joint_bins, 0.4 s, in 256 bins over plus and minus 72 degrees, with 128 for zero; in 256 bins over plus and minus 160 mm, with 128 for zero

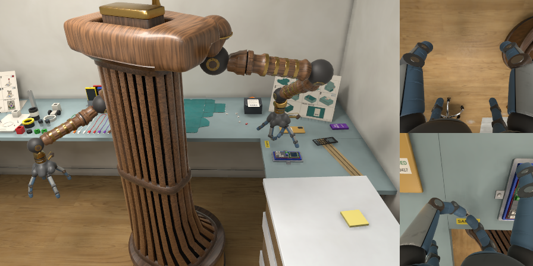R joints 64 85 -130 108 69 -55 -112, 542 -386 816, 1 0 -100, -97 25 -1, 8, tips 0 -14 163, 136 0 165, 0 13 163, -139 0 164. L joints 88 35 85 75 -35 -80 -1, -333 622 662, 0 0 -100, 96 -27 0, 195, tips 0 110 179, 110 0 179, 0 -110 179, -110 0 179. Torso joints 438. Base. Camera -1053 -930 1866, 70 48 -52, 54 -84 -4

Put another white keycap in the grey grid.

143 139 113 141 121 141 70 5 128 128 128 128 128 128 128 128 128 128 128 128 128 128 128 128 128 128 128 255 128 128 128 128 128 128 128 128 128 128 128 128 127 128 128 128
